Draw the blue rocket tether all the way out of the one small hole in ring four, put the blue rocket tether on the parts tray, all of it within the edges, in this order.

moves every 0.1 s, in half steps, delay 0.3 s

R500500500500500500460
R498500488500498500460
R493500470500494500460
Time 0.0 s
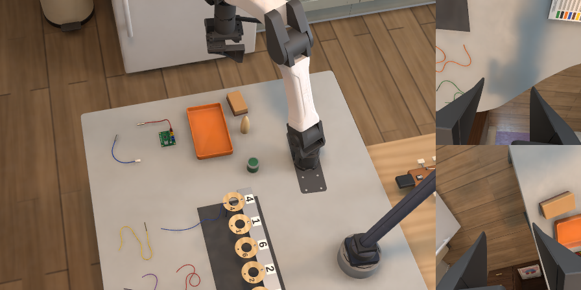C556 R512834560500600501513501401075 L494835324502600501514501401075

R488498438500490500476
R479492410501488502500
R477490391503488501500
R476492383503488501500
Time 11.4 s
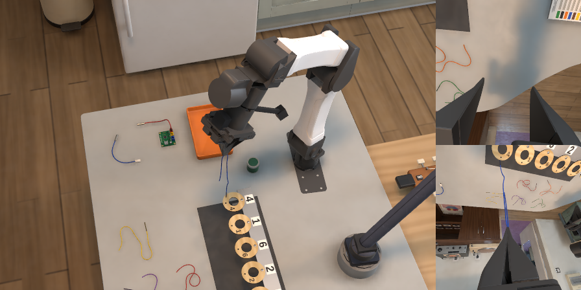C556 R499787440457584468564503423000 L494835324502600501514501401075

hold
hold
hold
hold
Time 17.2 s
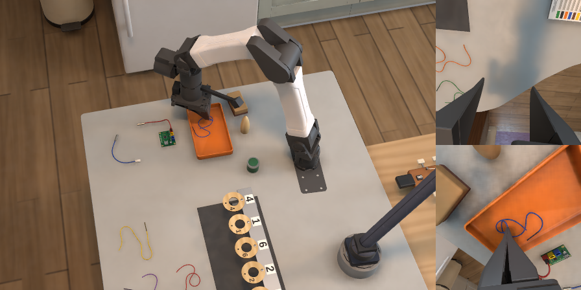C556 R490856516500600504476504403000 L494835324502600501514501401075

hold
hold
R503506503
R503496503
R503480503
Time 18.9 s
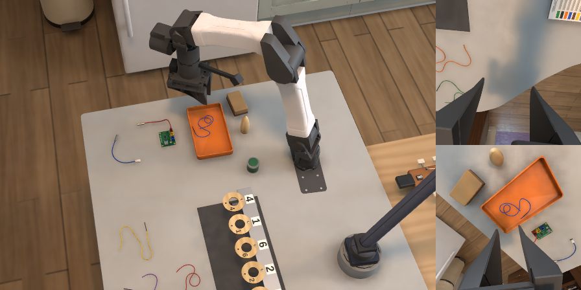C556 R490833516502600500478501402032 L494835324502600501514501401075

hold
hold
hold
hold
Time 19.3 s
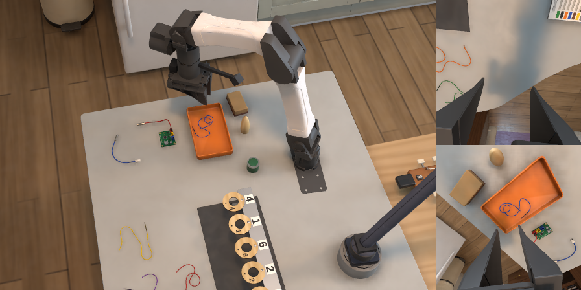C556 R490833516502600500478501402032 L494835324502600501514501401075

R500486504
hold
hold
hold
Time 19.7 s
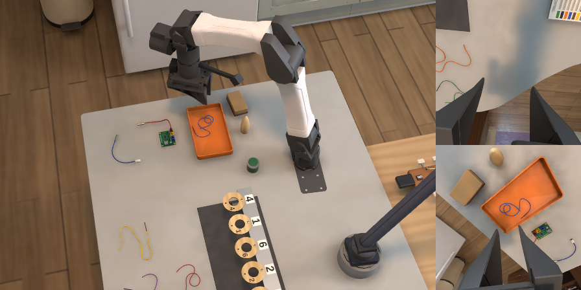C556 R490833516502600500478501402032 L494835324502600501514501401075

done
